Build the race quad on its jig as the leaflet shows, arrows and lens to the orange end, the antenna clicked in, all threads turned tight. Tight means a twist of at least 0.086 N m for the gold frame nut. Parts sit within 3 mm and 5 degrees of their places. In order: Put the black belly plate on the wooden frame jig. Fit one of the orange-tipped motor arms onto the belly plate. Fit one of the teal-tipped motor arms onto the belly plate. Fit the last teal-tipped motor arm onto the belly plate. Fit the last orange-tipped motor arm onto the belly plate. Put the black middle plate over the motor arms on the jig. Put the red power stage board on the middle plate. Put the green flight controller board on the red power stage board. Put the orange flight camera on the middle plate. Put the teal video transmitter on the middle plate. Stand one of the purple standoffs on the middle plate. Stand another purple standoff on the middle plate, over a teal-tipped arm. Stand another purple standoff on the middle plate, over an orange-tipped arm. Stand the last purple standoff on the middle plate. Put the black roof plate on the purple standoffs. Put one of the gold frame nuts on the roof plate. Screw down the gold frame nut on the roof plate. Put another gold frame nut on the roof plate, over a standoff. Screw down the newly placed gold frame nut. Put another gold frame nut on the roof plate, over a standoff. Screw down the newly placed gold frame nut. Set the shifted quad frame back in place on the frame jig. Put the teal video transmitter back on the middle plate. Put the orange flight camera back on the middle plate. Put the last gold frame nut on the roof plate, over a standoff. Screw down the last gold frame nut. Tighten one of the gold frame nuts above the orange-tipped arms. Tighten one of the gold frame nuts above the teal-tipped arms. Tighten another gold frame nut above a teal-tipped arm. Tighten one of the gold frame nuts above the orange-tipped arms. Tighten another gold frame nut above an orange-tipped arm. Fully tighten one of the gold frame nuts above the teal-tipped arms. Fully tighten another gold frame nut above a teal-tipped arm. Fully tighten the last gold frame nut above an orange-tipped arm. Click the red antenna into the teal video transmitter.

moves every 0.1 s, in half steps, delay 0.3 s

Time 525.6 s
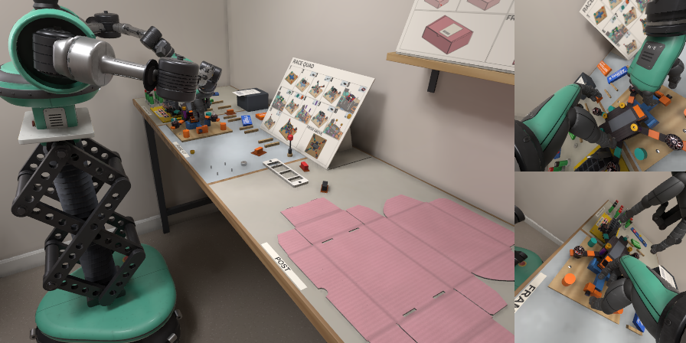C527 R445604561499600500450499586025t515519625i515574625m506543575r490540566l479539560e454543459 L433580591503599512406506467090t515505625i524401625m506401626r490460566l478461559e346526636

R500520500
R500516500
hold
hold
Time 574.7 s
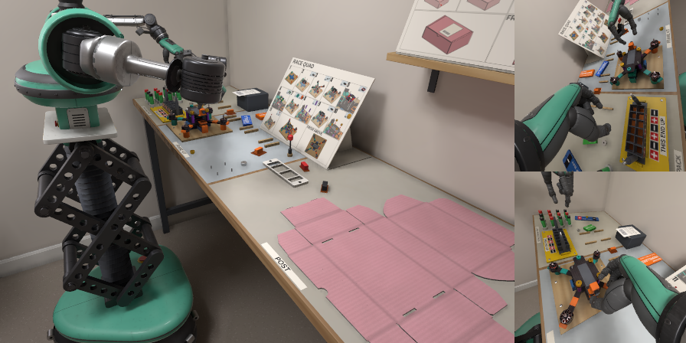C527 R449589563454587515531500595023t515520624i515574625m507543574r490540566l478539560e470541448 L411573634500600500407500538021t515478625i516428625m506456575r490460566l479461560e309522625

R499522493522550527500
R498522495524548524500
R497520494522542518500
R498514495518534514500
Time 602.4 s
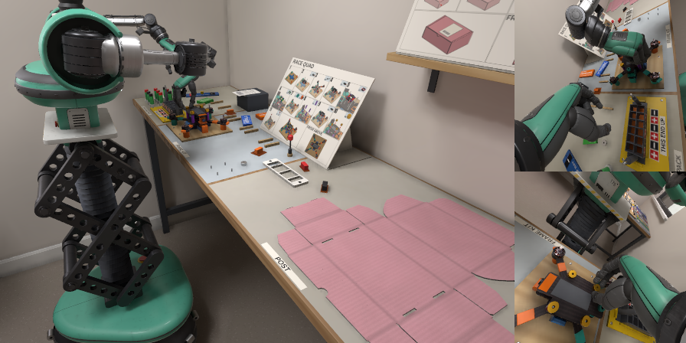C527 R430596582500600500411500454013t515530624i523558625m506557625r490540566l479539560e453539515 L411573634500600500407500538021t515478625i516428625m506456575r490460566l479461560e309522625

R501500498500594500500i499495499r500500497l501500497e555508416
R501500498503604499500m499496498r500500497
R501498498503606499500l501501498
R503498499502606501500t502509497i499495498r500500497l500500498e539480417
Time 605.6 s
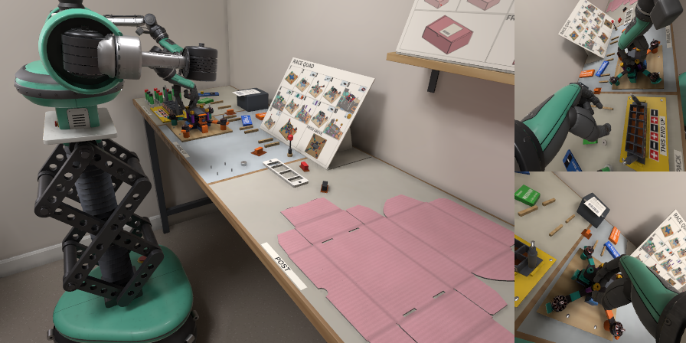C527 R430596582500600500588500547015t514531624i524562625m506561624r490542556l478542551e461541503 L411573634500600500407500538021t515478625i516428625m506456575r490460566l479461560e309522625

R500500500500486500500r500500502l501498503
R500498500500466500500r500500502l501499503e518484474
R501498498500438500500r500500502
R503498499500412500500r500500502e539472430
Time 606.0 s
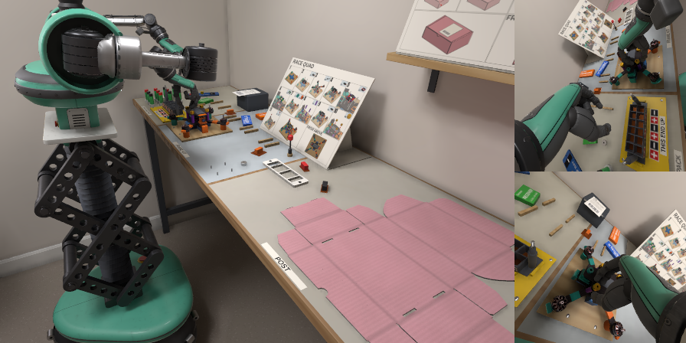C527 R430596582500600500588500548021t515528624i524565625m506565625r490541562l478539556e461541503 L411573634500600500407500538021t515478625i516428625m506456575r490460566l479461560e309522625

R503500499500398500500r500500502l500500501
R501498498501394503500
R500496500501400503500r500499501e519474447
R502496501502410501500e510460472
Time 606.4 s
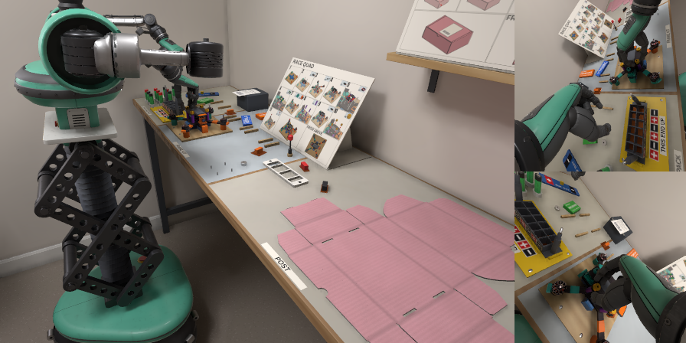C527 R430596582501600499553500585022t515528624i524565625m506565625r490541564l479539558e467537494 L411574634500600500407500538021t515478625i516428625m506456575r490460566l479461560e309522625

R500498500502416501500
R502498501502420501500
R501498503501422503500
R499498502499418502500
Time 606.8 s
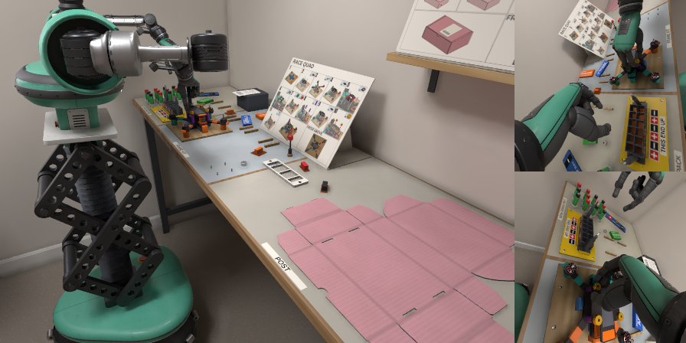C527 R430596581501600499485501599022t515528624i524565625m506565625r490540566l479539559e471531484 L411573634500600500407500538021t515478625i516428625m506456575r490460566l479461560e309522625

R498500499500406500500
R498500499500396500500
R497500501499394502500
R497500501500394500500
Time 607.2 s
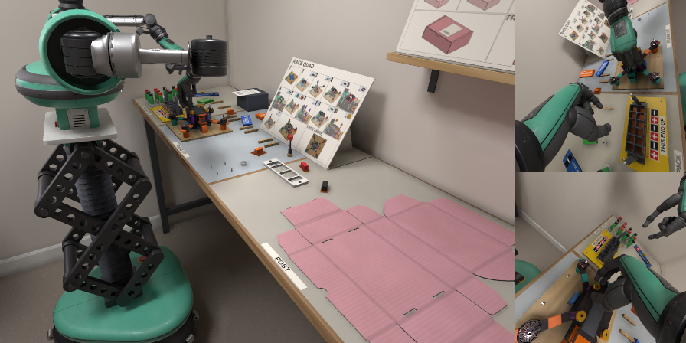C527 R430596582501600499432501573022t515528624i524565625m506565625r490540566l479539559e471534485 L411573634500600500407500538021t515478625i516428625m506456575r490460566l479461560e309522625

R496500500500392500500e446498594
R497500501500400500500
R497498501499422497500
R500500500499448497500
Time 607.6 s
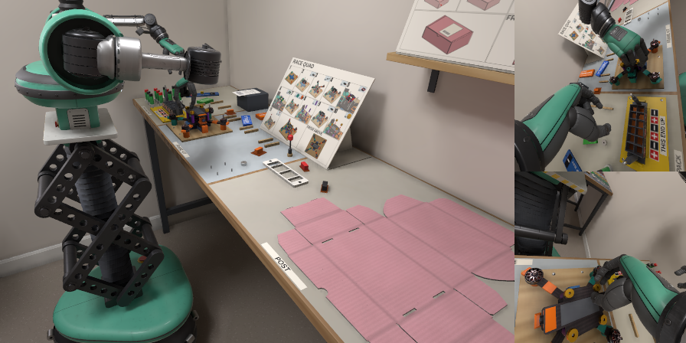C527 R430596582500600500400500504022t515528624i524565625m506565625r490540566l479539559e464542500 L411573634500600500407500538021t515478625i516428625m506456575r490460566l479461560e309522625

R501500498499474497500
hold
hold
hold
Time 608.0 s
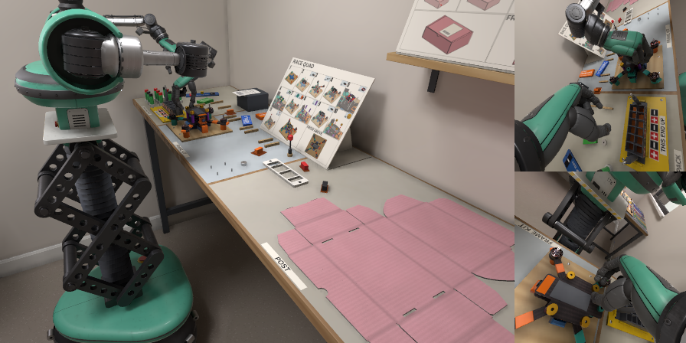C527 R430596582499600500411499455022t515528624i524565625m506565625r490540566l479539559e453540514 L410573634500600500407500538021t515478625i516428625m506456575r490460566l479461560e309522625

Rt500504500i500497500m501496500
R500502500m501495500
Rt500504500i500497501m500495500
Rt500499500i500497501m500495500
Ri500496500m500496500
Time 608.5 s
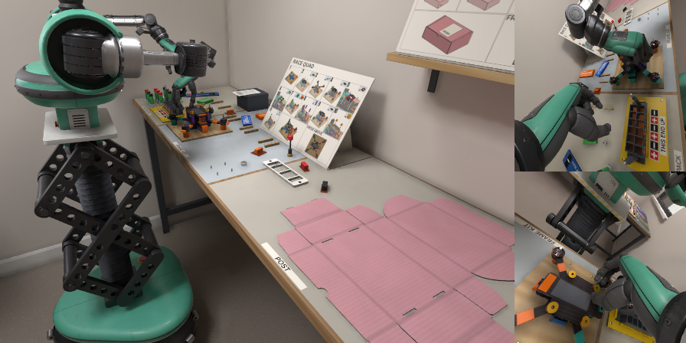C527 R430596582500600500411500454020t515529624i524564625m506564625r490540566l479539559e453540515 L411573634500600500407500538021t515478625i516428625m506456575r490460566l479461560e309522625

R498500499500502500500t500503499i500499499m500499499
R498498499500520500500t500509498i500497498m500498498r500501499l500501499e515498481
R501498498500546500500t501513497i499496499m499496498r500500497l501500497
R504500497500574500500t501512497i499496499r500500497l501501497
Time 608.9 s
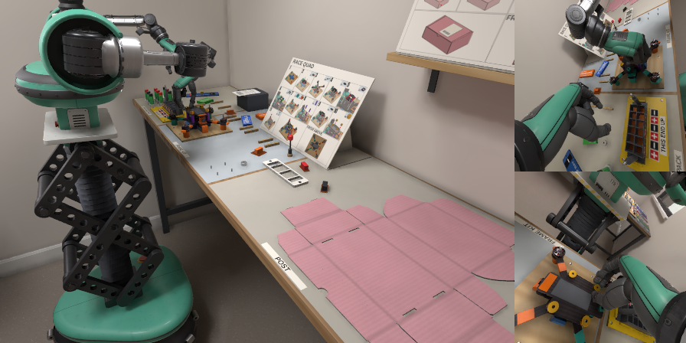C527 R430596582500600500411500454014t515530624i524560626m507558625r490540566l479539559e453540515 L411573634500600500407500538021t515478625i516428625m506456575r490460566l479461560e309522625

R502500496502594501500r500500497e557504417
R502498496502604501500i499496499m500497499r500500497l501501498
R503498499502606501500r500500497l500500498
R501500498502606501500i499495498r500500497l500500498
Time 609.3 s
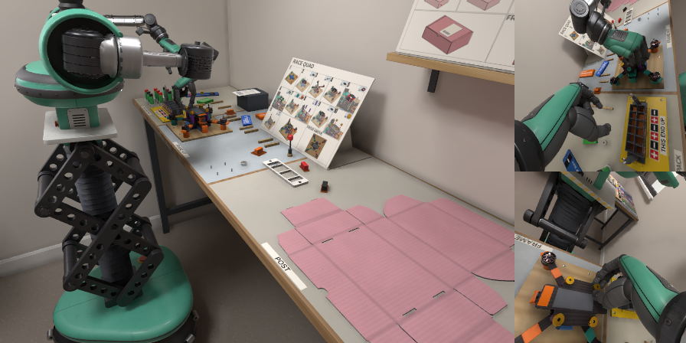C527 R430597582501600500401501484008t514534624i523558625m506556624r490540563l479539557e459541508 L411574634500600500407500538021t515478625i516428625m506456575r490460566l479461560e309522625

R501498498502602501500t504509498i499493498m500496499r500501497l500500498e529464432
R500498500502594501500
R500498500502584501500r500501498l500501498
R498498499502580501500e506472485
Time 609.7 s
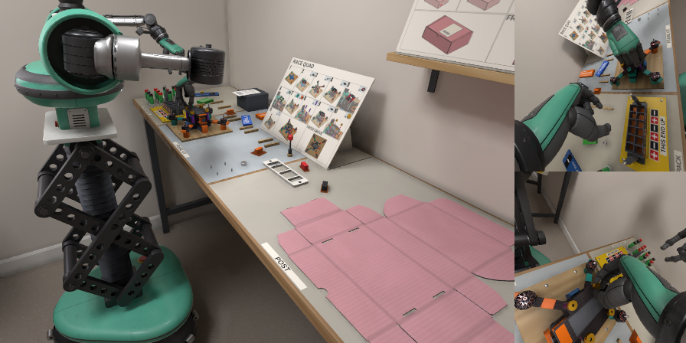C527 R430597582501600499418501557007t513535623i523559625m506555624r490540560l479540554e468540489 L411573634500600500407500538021t515478625i516428625m506456575r490460566l479461560e309522625

R498500499500580500500
R498500499500582500500t503510497i499492497r499501499l500501499
R500500500501588498500
R499500502501598498500
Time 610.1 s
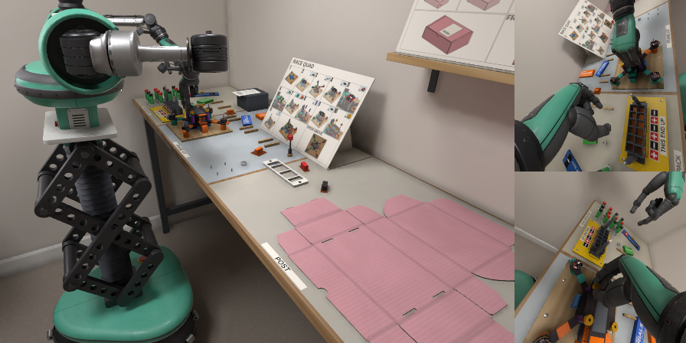C527 R430596581500600499468501595006t514535624i524558625m506554624r490541557l479541552e471531483 L411573634500600500407500538021t515478625i516428625m506456575r490460566l479461560e309522625

R497498501501604498500
R499498502501606498500e465524579
R499498502499594497500
R497498501499574497500
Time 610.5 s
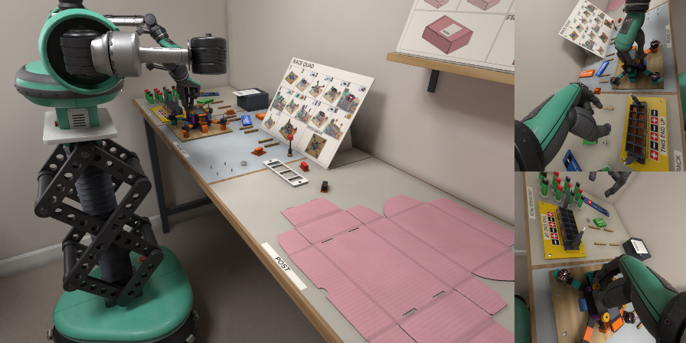C527 R430596581499600499532501595006t514535624i524558625m506554624r490542556l478542551e470534487 L411573634500600500407500538021t515478625i516428625m506456575r490460566l479461560e309522625

R497498501499546497500
hold
R500498500498504499500
Rt505510497r500501499
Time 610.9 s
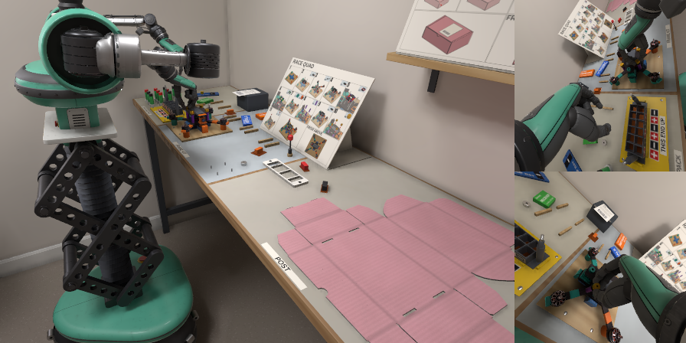C527 R430596581500600500584500554006t514535624i524558625m506554624r490542556l478542551e463539501 L411573634500600500407500538021t515478625i516428625m506456575r490460566l479461560e309522625

Rt504506499i498494498m501500500
Rt502503499i499497499m501500500
Rt499500500i501500500m499500500r500499501
Rt499500500i500501500m499501500
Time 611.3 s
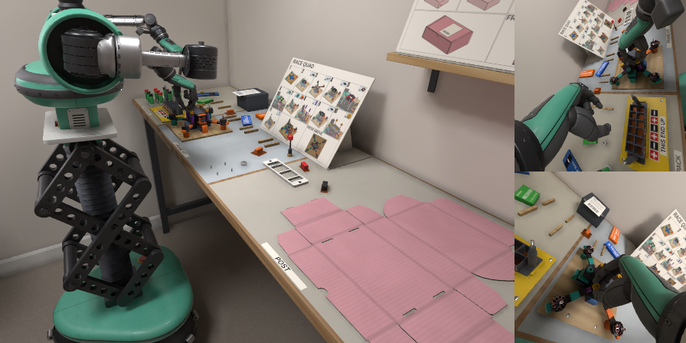C527 R430596581500600500588500547006t514535624i524558625m506554624r490542556l478542551e462540503 L411573634500600500407500538021t515478625i516428625m506456575r490460566l479461560e309522625

Rt500499500i500502500m500502500
Rt500498500i500502500m500503500
Rt500497500i500503500m500504500
Rt501495500i500505500m500509500r500500503l500499501
Rt501497500r500499504l501498505
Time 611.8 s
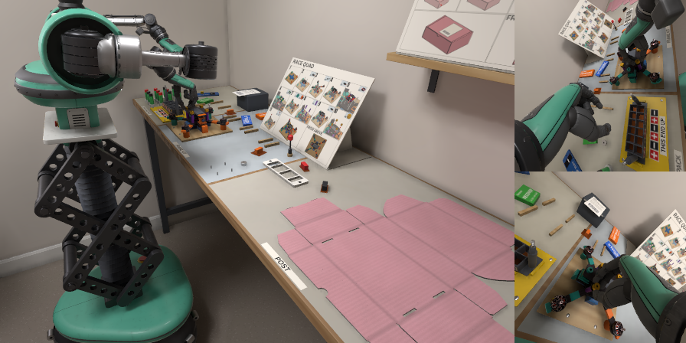C527 R430596581500600500588500547009t513533624i524560625m506555624r490542557l478542551e462540503 L411573634500600500407500538021t515478625i516428625m506456575r490460566l479461560e309522625

Rt501498500i499502500m501505501l500499504
Rr500499505l500500504
R500498500500486500500r500500504l500499504e506490492
R500498500500466500500t501500500r500500504l501499504
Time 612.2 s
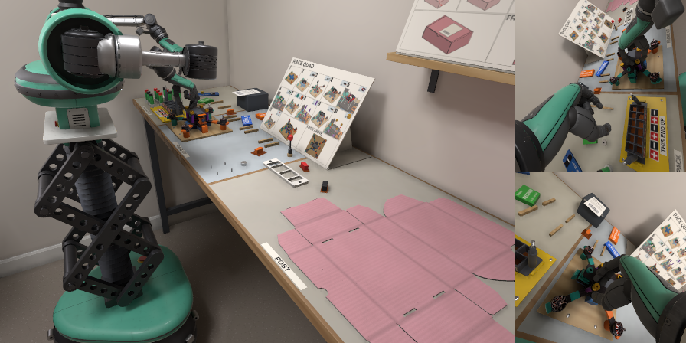C527 R430596582500600500588500547020t514529624i524565625m506564624r490541559l478540553e462540503 L411573634500600500407500538021t515478625i516428625m506456575r490460566l479461560e309522625

R503498499500438500500
R503500499499412502500e536476431
R503498499499398502500r500500501
R501498498502394501500e527474431
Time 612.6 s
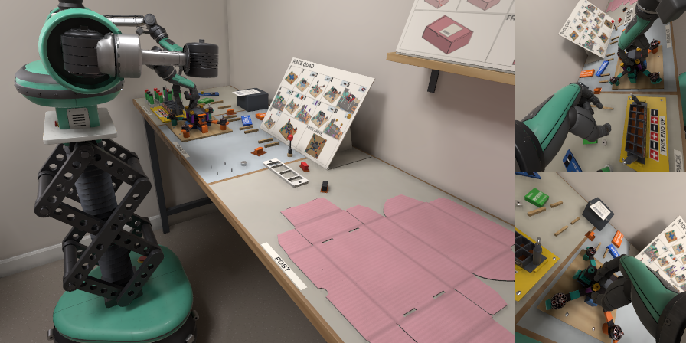C527 R430596582501600500582500557021t514529624i523565625m507565625r490540564l478539558e463538501 L410573634500600500407500538021t515478625i516428625m506456575r490460566l479461560e309522625

R501500498502400501500
R500498500499410502500e510464472
R500498500499416502500
R501496503502422501500
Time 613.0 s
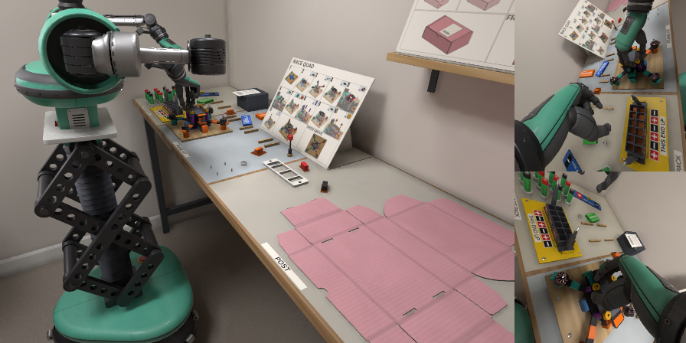C527 R430596581501600499526501597021t515529624i523565625m507565625r490540566l479539559e470533487 L411573634500600500407500538021t515478625i516428625m506456575r490460566l479461560e309522625

R502498501501424503500
R500500500501420503500e493556514
R500500500500408500500
R498500499500398500500
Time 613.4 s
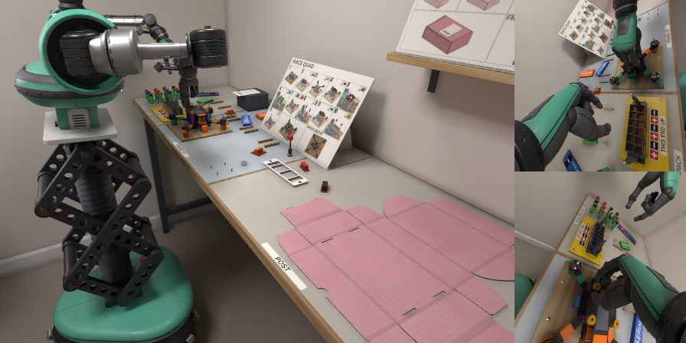C527 R430596581501600499464501593021t515529624i523565625m507565625r490540566l479539559e471529484 L411573634500600500407500538021t515478625i516428625m506456575r490460566l479461560e309522625

R497500501499394502500
R496500500499394502500
R496500500500394500500e449498593
R497500501501400498500
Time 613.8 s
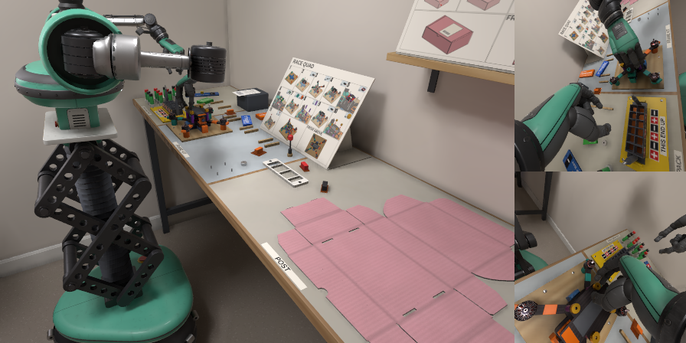C527 R430596581501600500415501552021t515529624i523565625m507565625r490540566l479539559e468539490 L411573634500600500407500538021t515478625i516428625m506456575r490460566l479461560e309522625

R498500499501418498500
R500498500499444497500
R500498500499472497500
hold
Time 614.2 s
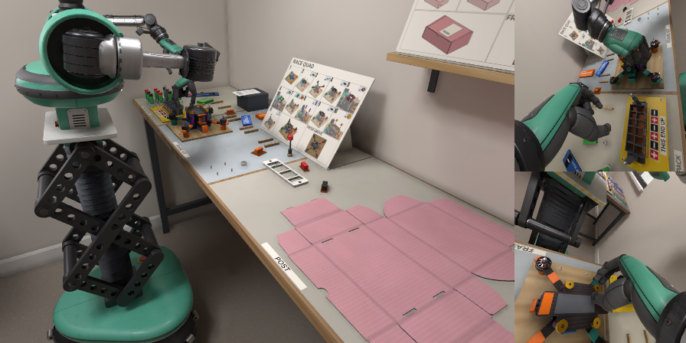C527 R430596582499600500402499478021t515529624i523565625m507565625r490540566l479539559e458541509 L411574634500600500407500538021t515478625i516428625m506456575r490460566l479461560e309522625

hold
R503502499t500504500i500496500m500496500
R503504499t500505500i500495500m500495500
Ri500495500m500495500
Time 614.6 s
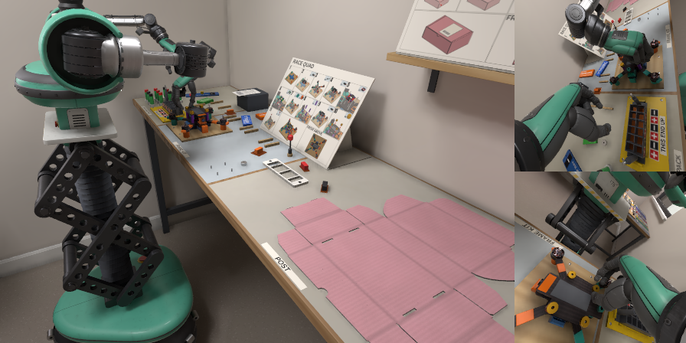C527 R429596582500600500411500454021t515529624i523565625m507565625r490540566l479539559e453540515 L411573634500600500407500538021t515478625i516428625m506456575r490460566l479461560e309522625

Rt500499500i500495500m500495500
Rt500504499i500499499m500499499
R498500499500502500500t501508498i500498499m499498499r500500498l500500498
R498500499500520500500t501510497m499498498r500500497l501500497
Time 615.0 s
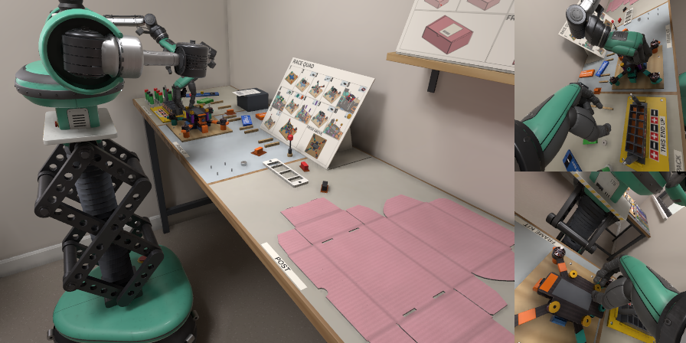C527 R430596582500600500411500454014t515531625i523560625m507560625r490540566l479539559e453540515 L411573634500600500407500538021t515478625i516428625m506456575r490460566l479461560e309522625

R500500500500544500500t500508498m500499499r500500497e529500466
R501498498500574500500t500508497i499499499m500499499r500500497l501501497
R501498498500596500500t501508498i499498499r500500497
R501498498502604501500i499497499m500497499r500500497l500500498e554504406
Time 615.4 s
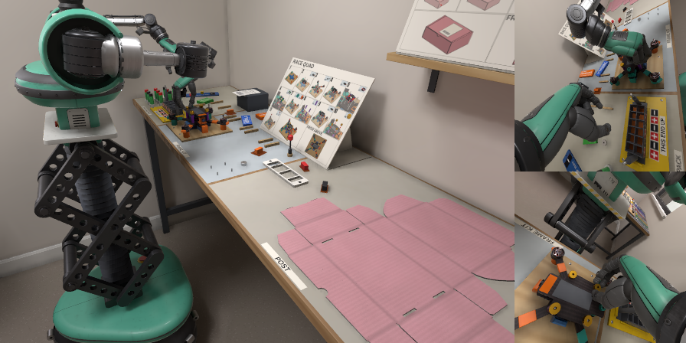C527 R430597582500600500409500459010t516533624i524558625m506558624r490540564l479539558e454541513 L411574634500600500407500538021t515478625i516428625m506456575r490460566l479461560e309522625

R501498498502606501500t502508498i499496499r500500497l500500498
R501498498502606501500i499495499m500496499l500500498
R502498501502602501500r500501497l500501498e530464434
R502498501502594501500
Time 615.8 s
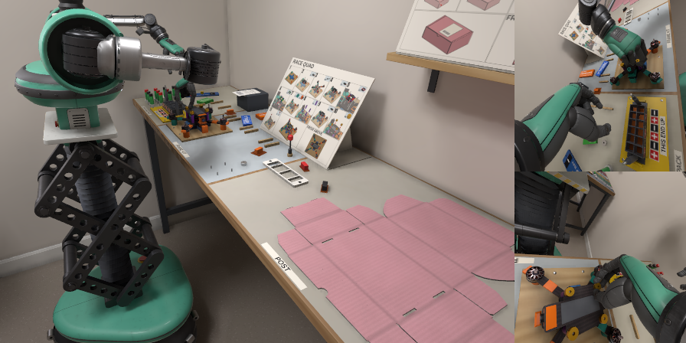C527 R430597582501600499402501521008t514535623i523558625m506558624r490540561l479540555e464542498 L411573634500600500407500538021t515478625i516428625m506456575r490460566l479461560e309522625

R501498498502584501500
R501498498502580501500r500501499l500501499e505478482
R501500498500580500500
R500500500500582500500
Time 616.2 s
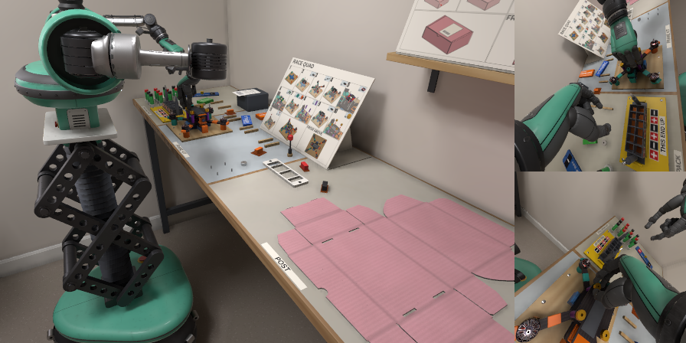C527 R430597582501600499442501582007t515536623i523558625m506558624r490541557l479541552e471535484 L410574634500600500407500538021t515478625i516428625m506456575r490460566l479461560e309522625

R500500500500588500500t502507498i499494498r499501499
R500498500500598500500
R502500501501606498500
R501500503501608498500e468522578
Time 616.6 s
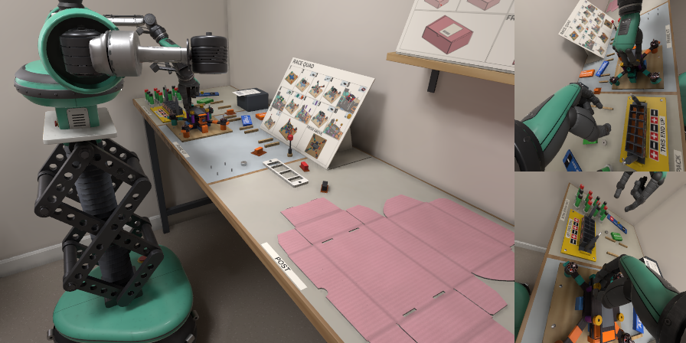C527 R430597581500600499497501600007t515536623i523558625m506558624r490542557l478542551e471533483 L410573634500600500407500538021t515478625i516428625m506456575r490460566l479461560e309522625

R500498500501594498500
R500498500500572500500
R500500500498544499500
R500498500498518499500
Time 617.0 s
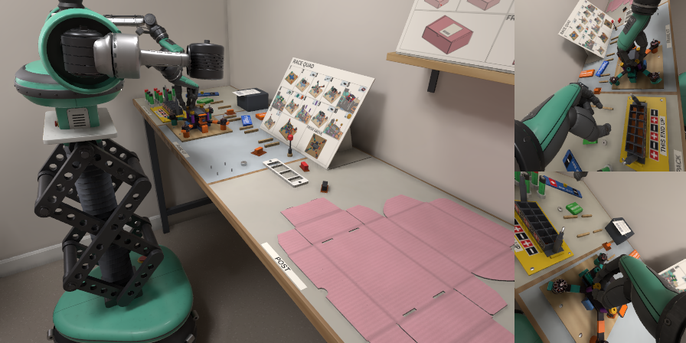C527 R430596582500600500566500575007t515535624i523558625m506557624r490542556l478542551e466538495 L411573634500600500407500538021t515478625i516428625m506456575r490460566l479461560e309522625

hold
hold
hold
Rt501506498i499497498m500498499
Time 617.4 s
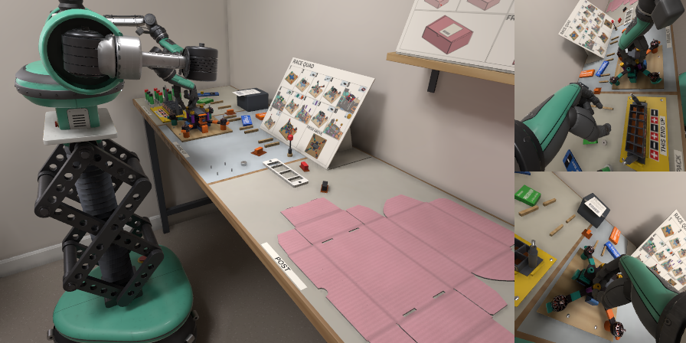C527 R430596582500600500588500547007t515535624i523557625m506557624r490542556l478542551e462541503 L411573634500600500407500538021t515478625i516428625m506456575r490460566l479461560e309522625

Rt500502500i500499500m500499500
Rt500499500i500501500m500501500
Rt500499500i500501500m500502500
Rt500498500i500502500m500502500
Rt500498500i500503500m500503500
Rt500497500i500504500m500504500
Ri500504500m500504500r500498502l500499502
Rt500498500m500504500r500498506l500499503
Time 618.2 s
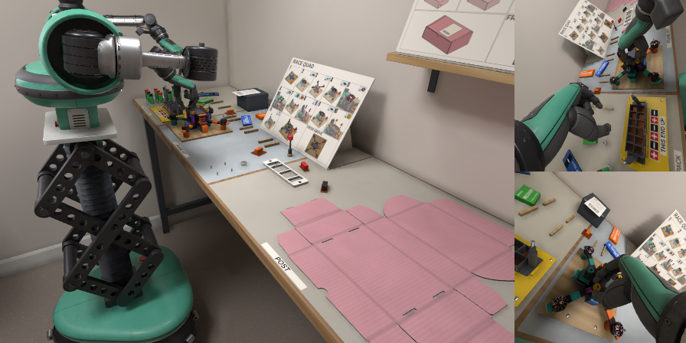C527 R430596582500600500588500547012t515532624i523560625m506559624r490542556l478542551e462541503 L411573634500600500407500538021t515478625i516428625m506456575r490460566l479461560e309522625

Ri500502500l501497504
R499500497500496500500t500499500m500502501l501499505
R501500498500476500500r500500502
R500498500500452500500r500500502l500500503e523480465
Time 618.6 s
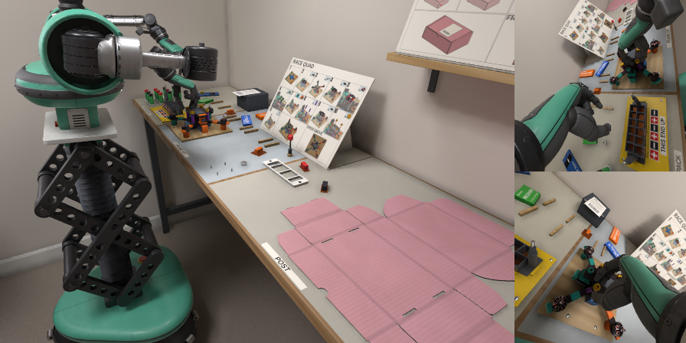C527 R430596582500600500588500547019t515530624i523564625m506564624r490540560l478540553e462541503 L411573634500600500407500538021t515478625i516428625m506456575r490460566l479461560e309522625

R502498501500426500500r500500502
R503498499500406500500r500500502l500500502e536474427
R501498498499396502500r500500502
R501496498501396503500e525472436
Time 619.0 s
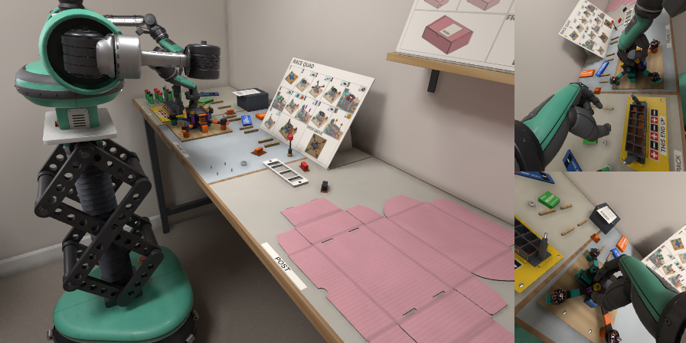C527 R430596582500600500574500567021t515529624i523565625m506566625r490540563l478539558e464539499 L411573634500600500407500538021t515478625i516428625m506456575r490460566l479461560e309522625

R500498500502404501500e515464458
R502498501502412501500
R502498501502418501500
R502498501501422503500
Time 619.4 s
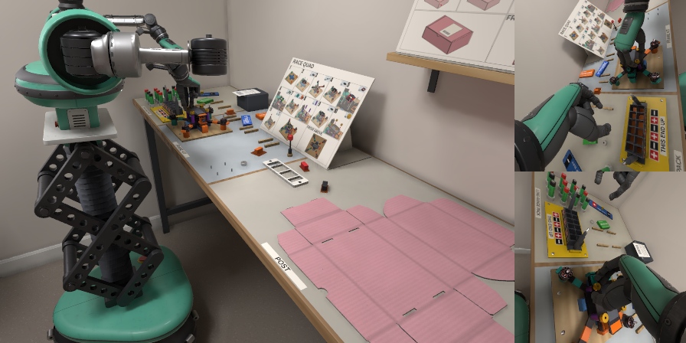C527 R430596581500600499509501600021t515529624i523565625m506566625r490540566l478539560e470534486 L411574634500600500407500538021t515478625i516428625m506456575r490460566l479461560e309522625

R499498502499422502500
R499500502500412500500
R498500499500400500500
R498500499499394502500
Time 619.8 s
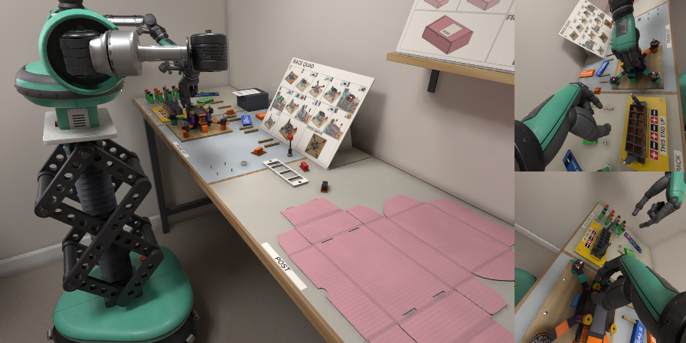C527 R430596581500600499451501587021t515529624i523565625m506566625r490540566l478539560e471531483 L411573634500600500407500538021t515478625i516428625m506456575r490460566l479461560e309522625

R497500501499392502500
R496500500500392500500
R496500500501394498500e444490593
R497500501501412498500
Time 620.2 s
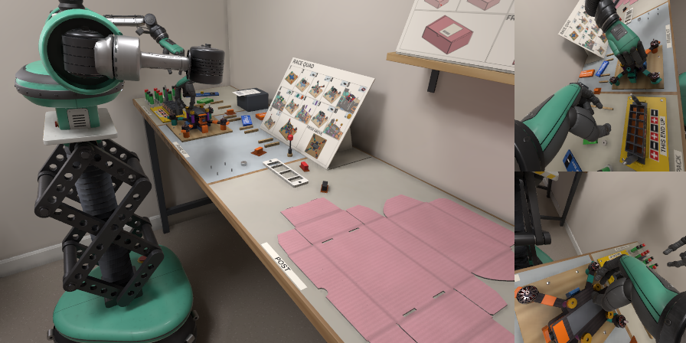C527 R430596581500600500405500533021t515529624i523565625m506566625r490540566l478539560e467540493 L411573634500600500407500538021t515478625i516428625m506456575r490460566l479461560e309522625

R500498500498434499500
R501500498498462499500
R501500498499484497500
R501500498
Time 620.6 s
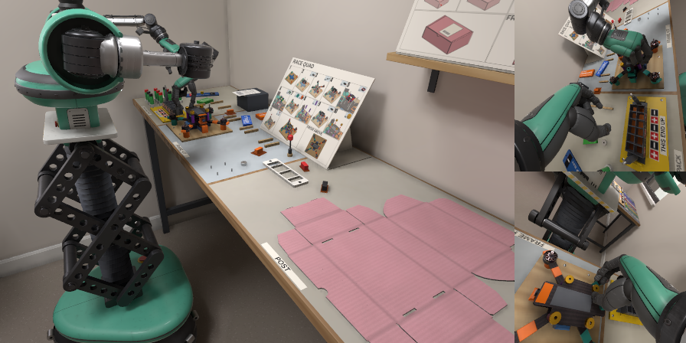C527 R430596582499600501407499464021t515529624i523565625m506566625r490540566l478539560e456540511 L411573634500600500407500538021t515478625i516428625m506456575r490460566l479461560e309522625

hold
Rt500501500m500498500
Rt500504500i500494500m500495500
R500502500i500491500m500495500
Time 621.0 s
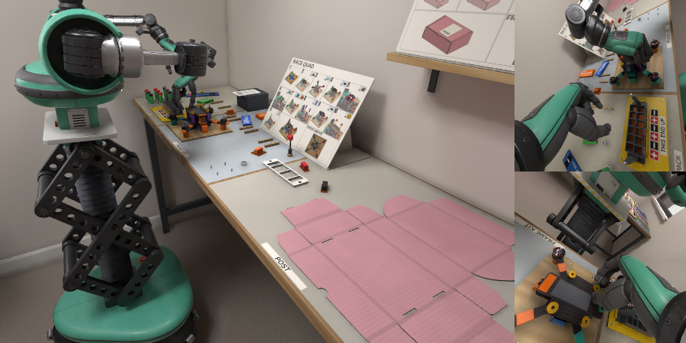C527 R430596581500600500412500453021t515529624i523565625m506566625r490540566l478539560e453540515 L411573634500600500407500538021t515478625i516428625m506456575r490460566l479461560e309522625

Rt500499500i500496500m500495500
Rt501500500i500498500
Rt501505499m500499499l501500499
R498500499500502500500t501510498i499497499m500497498r500500497l501500497
R500500500500518500500t501513497i499496499m500496498
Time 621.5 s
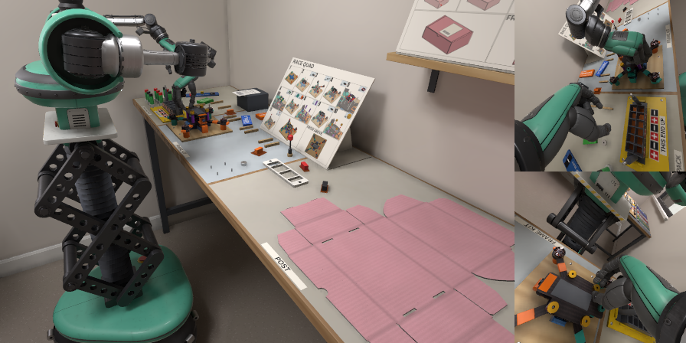C527 R430596582500600500411500453014t515530624i524558625m506560625r490540566l478539560e453540515 L411573634500600500407500538021t515478625i516428625m506456575r490460566l479461560e309522625

R500498500500540500500r500500497l501500497e527502469
R500498500500568500500i499495498m500497499r500500497l501500498
R501500498502590501500t502510497i499494498l501500498e555506421
R501500498502602501500r500500497l500500498
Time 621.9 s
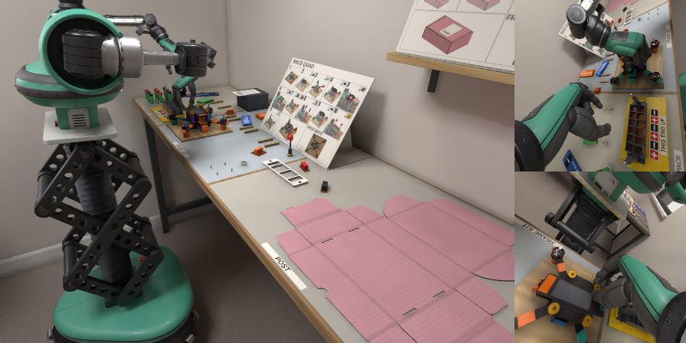C527 R430597582500600500409500458009t515533624i523558625m506557624r490540563l479539557e454540514 L411574634500600500407500538021t515478625i516428625m506456575r490460566l479461560e309522625

R501498498502606501500l500500498
R501498498502604501500m500497499r500501497l500500498e539482417
R503498499502598501500
R503498499500592500500r500501498l500501498
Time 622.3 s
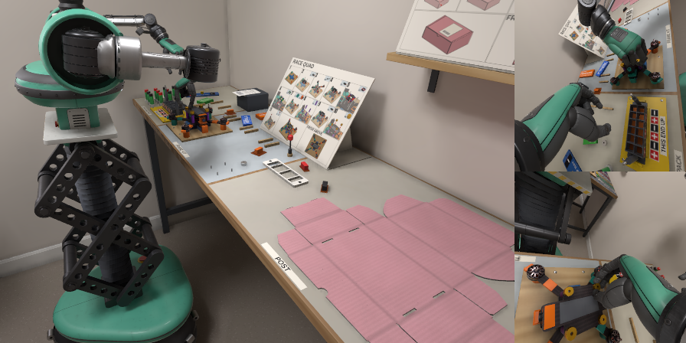C527 R430597582501600500402501518007t514534624i523558625m506556624r490540560l479539555e464541499 L411573634500600500407500538021t515478625i516428625m506456575r490460566l479461560e309522625

R500498500500586500500
R500500500502580501500e507466483
R501500498500580500500r500501499l500501499
R501500498500582500500
